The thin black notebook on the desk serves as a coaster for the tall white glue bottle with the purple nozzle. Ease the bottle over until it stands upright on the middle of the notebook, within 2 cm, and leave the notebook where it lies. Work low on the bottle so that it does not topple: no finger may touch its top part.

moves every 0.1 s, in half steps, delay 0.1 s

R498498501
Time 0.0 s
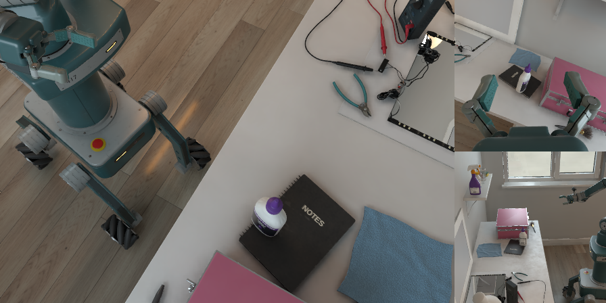C567 R455607326596506474478468408070

R502502499502500503500
R508506497507500507500
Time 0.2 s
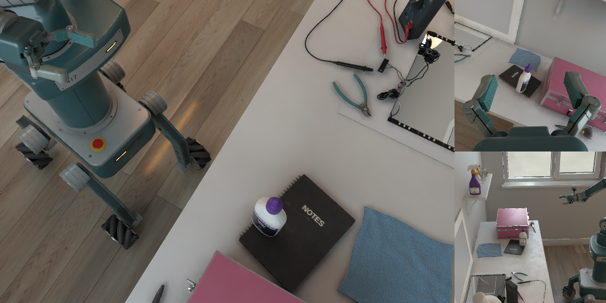C567 R455607326596508474478468408070

R516514495511502514500
R522522493516504521500
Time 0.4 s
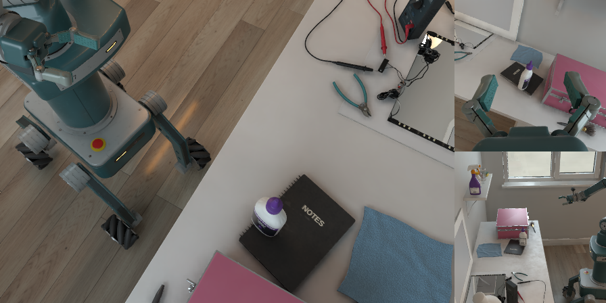C567 R457610325595516474479473406070

R526526493521504525500
R531532492522506526500
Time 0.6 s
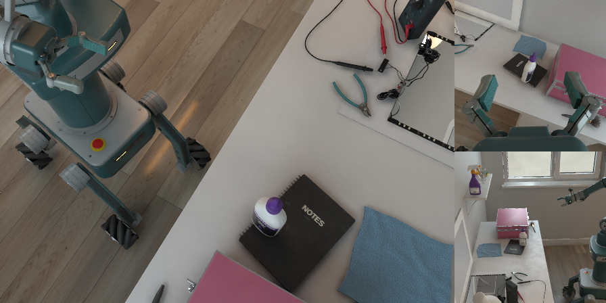C567 R460612324594524475480477405070

R533536493521510529500
R535538492521512529500
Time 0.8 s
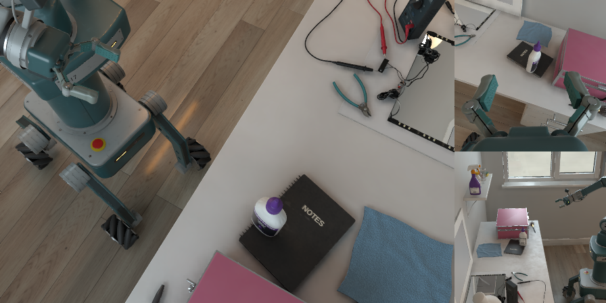C567 R464617324589537474479483404070

R538540489518514529500
R541546490517516530500
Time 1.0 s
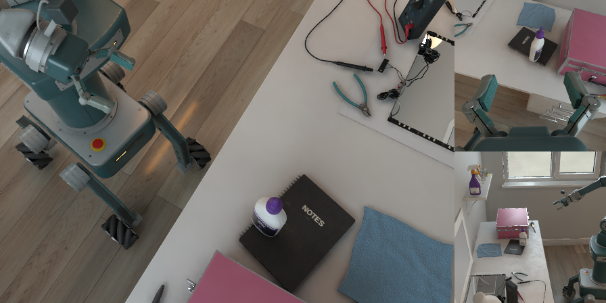C567 R468622322583548473476488404070

R544552491516518528500
R550558489514522525500
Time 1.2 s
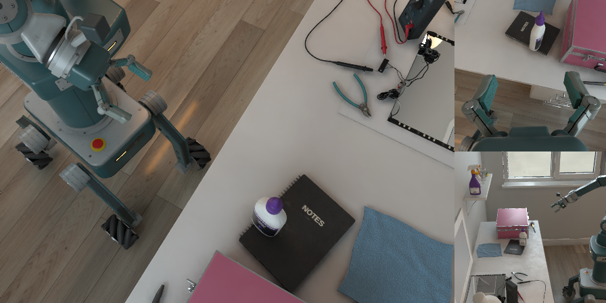C567 R473628321575559471470491405070

R553562490510524522500
R553566490507526522500
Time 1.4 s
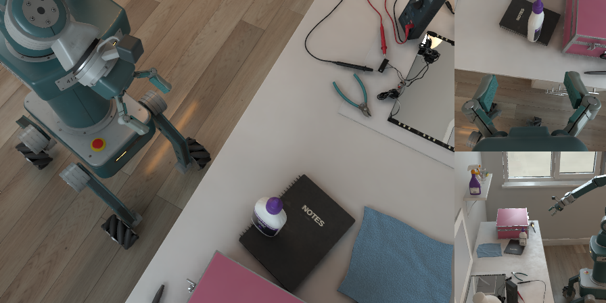C567 R481637319565568466460492409070

R556570490504528517500
R557576489499530510500
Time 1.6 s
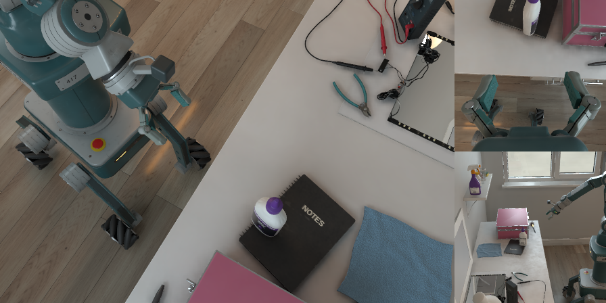C567 R486643318558571461453491412070

R548572490497526507500
R532550494497518502500
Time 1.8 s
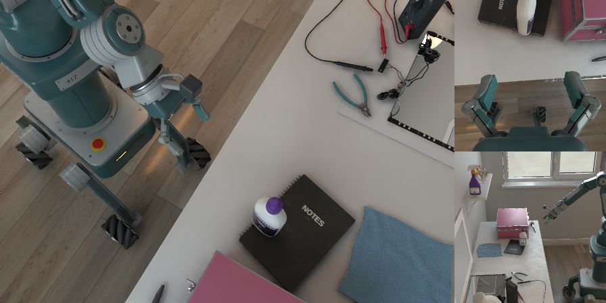C567 R492652317552573455445488417070

R521530496498512497500
R517526496498508497500
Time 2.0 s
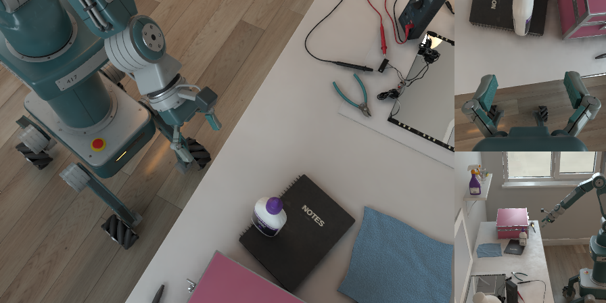C567 R495656316549572452440488421070

R517528496498508497500
R517526496498510497500
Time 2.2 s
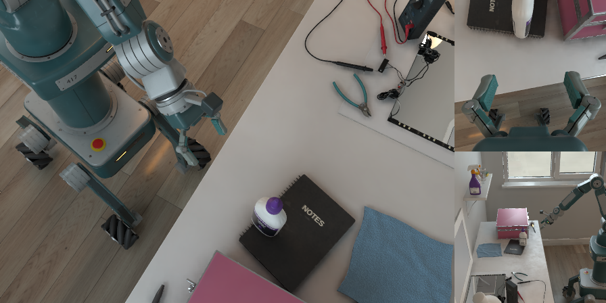C567 R497659316549572450438487422070

R525542494496514493500
R539566487495520489500
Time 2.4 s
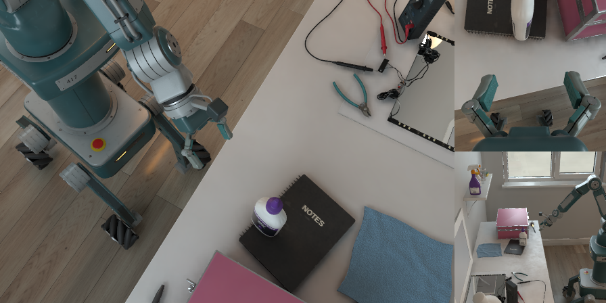C567 R500664315547570446434488426070

R545578485496520483500
R539572487497516481500
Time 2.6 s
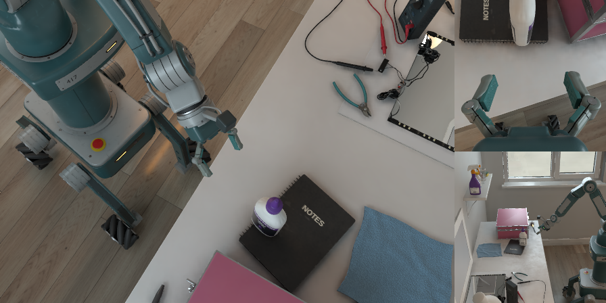C567 R505673313547566442428491432070

R531556489498512482500
R522540490500508486500
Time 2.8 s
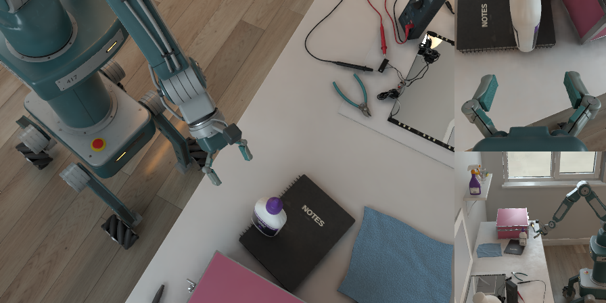C567 R509680312548563439424495435070

R515528493501506490500
R508518495500504493500
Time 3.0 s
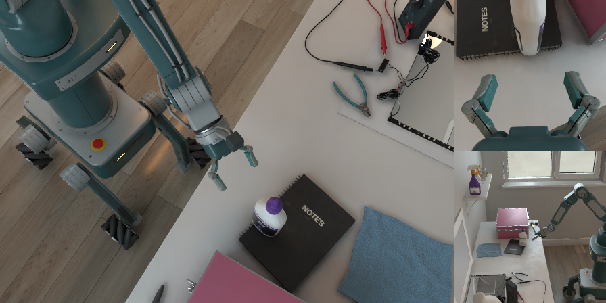C567 R511683311549561438422498437070

R503508498
hold
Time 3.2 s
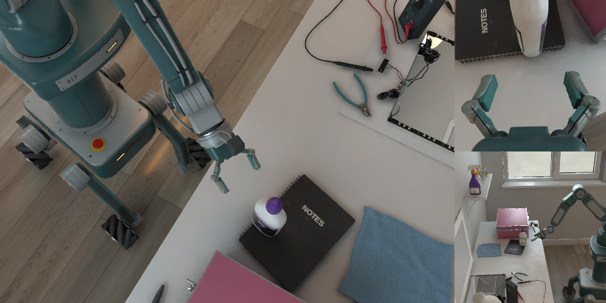C567 R512685311549560437422499438070

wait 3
R497496499
R494494499
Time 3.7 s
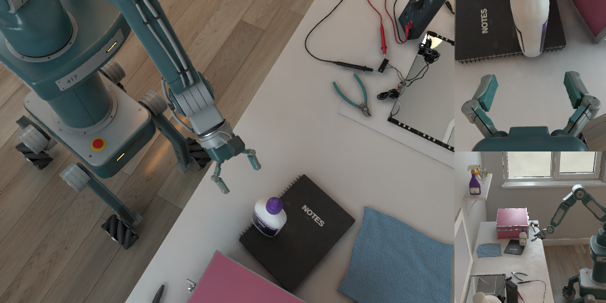C567 R512685311549560437422499438070

hold
hold
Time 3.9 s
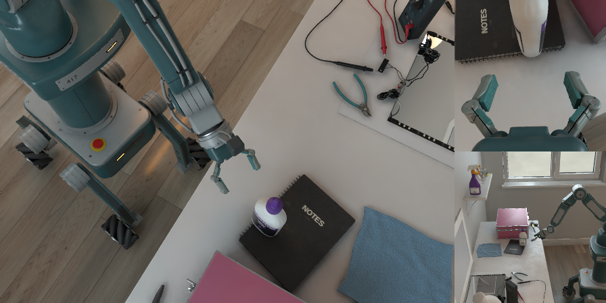C567 R511685311549560437422499438070

hold
R505504490499500498500
R516512477498500497500
